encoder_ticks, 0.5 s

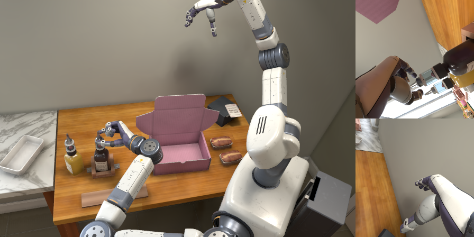R joints 141 51 -86 69 -87 108 -161, 495 -381 1354, 0 0 -100, 100 0 0, 96, tips 15 -12 123, 21 106 124, 4 106 125, -13 107 122, -28 104 102. L joints 74 25 -76 114 -2 -86 -8, 631 63 1047, 81 57 -15, -57 82 1, 20, tips 15 -23 124, 15 -71 126, 6 -44 74, -10 -40 66, -22 -39 60. Torso joints 613. Base. Camera 60 585 1900, 32 -64 -70, -85 -52 9
3654,2624,1074,2829,1058,3272,214,96,15,-12,123,21,106,124,4,106,125,-13,107,122,-28,104,102,2884,2331,1187,3345,2021,1074,1954,20,15,-23,124,15,-71,126,6,-44,74,-10,-40,66,-22,-39,60,613,0,0,2048

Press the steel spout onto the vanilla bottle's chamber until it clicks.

3655,2623,1074,2826,1058,3272,213,96,15,-12,123,21,106,124,4,106,125,-13,107,122,-28,104,102,2904,2288,1330,3280,2267,1005,1980,19,15,-22,124,15,-72,126,6,-44,74,-10,-41,65,-21,-39,60,612,0,0,2048
